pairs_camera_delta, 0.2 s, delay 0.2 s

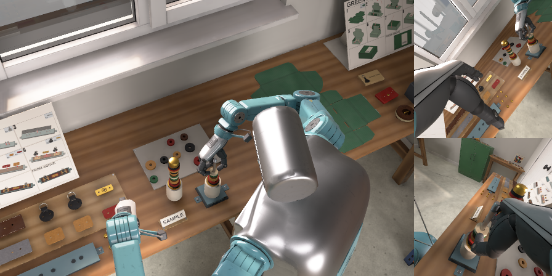R 22 118 1666, 11 81 57, -90 33 -29, 13, tips 18 27 106, 17 66 108, 6 44 66. L -201 236 1306, -5 59 81, 22 79 -57, 96, tips 15 12 123, 21 -106 124, 4 -106 125. Base. Camera 1558, 4 -59 -81

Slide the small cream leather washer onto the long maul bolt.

R: position x=-18 y=-20 z=+14 grip=+3 thumb thumb_x=+0 thumb_y=-1 thumb_z=+0 index index_x=+0 index_y=+1 index_z=+0 middle middle_x=+0 middle_y=+0 middle_z=+0 | L: position x=+0 y=+0 z=+0 | base forward=+0 left=+0 turn_left=+0.0
